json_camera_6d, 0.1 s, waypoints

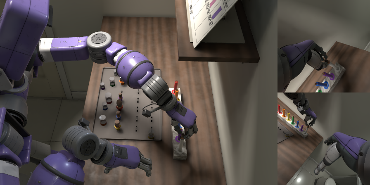R -35 222 849, 1 65 76, 99 -10 8, 96, tips 15 -12 123, 21 106 124, 4 106 125, -13 107 122. L 162 147 1046, 11 63 77, -90 -27 35, 12, tips 14 -33 124, 25 -60 126, 6 -60 125, -10 -43 56. Base. Camera 1055, -1 -64 -77
{"right": {"position": [-0.035, 0.222, 0.849], "rotation": [-0.130, -0.756, 0.641, 0.991, -0.104, 0.078], "gripper": 0.096, "thumb": [0.015, -0.012, 0.123], "index": [0.021, 0.106, 0.124], "middle": [0.004, 0.106, 0.125], "ring": [-0.013, 0.107, 0.122]}, "left": {"position": [0.162, 0.147, 1.046], "rotation": [-0.426, 0.727, -0.539, -0.898, -0.267, 0.350], "gripper": 0.012, "thumb": [0.014, -0.033, 0.124], "index": [0.025, -0.060, 0.126], "middle": [0.006, -0.060, 0.125], "ring": [-0.010, -0.043, 0.056]}, "base": [0.000, 0.000, 0.000]}

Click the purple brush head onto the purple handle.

{"right": {"position": [-0.035, 0.222, 0.849], "rotation": [-0.130, -0.756, 0.641, 0.991, -0.104, 0.078], "gripper": 0.096, "thumb": [0.015, -0.012, 0.123], "index": [0.021, 0.106, 0.124], "middle": [0.004, 0.106, 0.125], "ring": [-0.013, 0.107, 0.122]}, "left": {"position": [0.149, 0.123, 1.038], "rotation": [-0.426, 0.725, -0.542, -0.899, -0.268, 0.347], "gripper": 0.033, "thumb": [0.015, -0.023, 0.125], "index": [0.025, -0.071, 0.126], "middle": [0.006, -0.071, 0.125], "ring": [-0.010, -0.040, 0.062]}, "base": [0.000, 0.000, 0.000]}
